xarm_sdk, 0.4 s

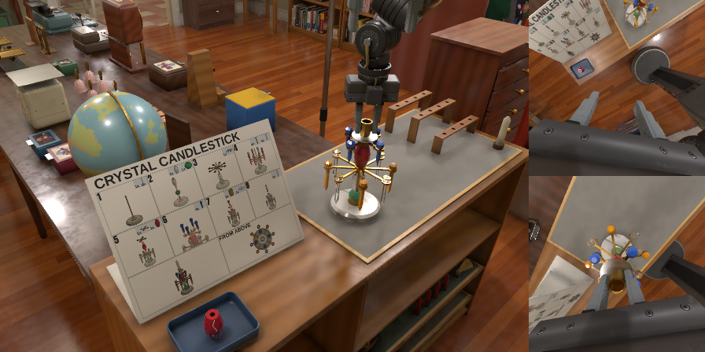R 545 11 246, 0 0 -100, -78 -63 0, 27. L 400 303 569, 0 0 -100, -82 -58 0, 62. Camera 132 850 728, 54 -63 -56, -76 -65 -1
right.set_servo_cartesian([545.3, 10.5, 245.8, 179.8, -0.2, -51.2])
right.set_gripper_position(211)
left.set_servo_cartesian([399.8, 302.6, 569.5, 179.8, -0.1, -54.8])
left.set_gripper_position(482)

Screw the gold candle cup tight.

right.set_servo_cartesian([545.0, 11.5, 245.6, 180.0, -0.3, -105.1])
right.set_gripper_position(166)
left.set_servo_cartesian([399.5, 302.8, 569.6, 179.8, 0.0, -54.8])
